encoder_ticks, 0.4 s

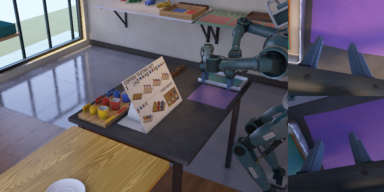R joints 102 -6 -108 102 -82 68 -75, 301 104 62, 0 2 -100, 0 100 2, 46. L joints 86 28 -92 93 85 -88 66, 472 97 64, -1 4 -100, 1 100 4, 46. Torso joints 291. Base. Camera -245 2008 1007, 47 -75 -47, -85 -53 0
3211,1979,820,3206,1116,2822,1190,46,3022,2362,1000,3110,3019,1045,2795,46,291,0,0,2048

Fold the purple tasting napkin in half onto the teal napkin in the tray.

3188,1868,833,3077,1133,2850,1173,46,3010,2466,1008,3164,3014,1057,2750,46,291,0,0,2048
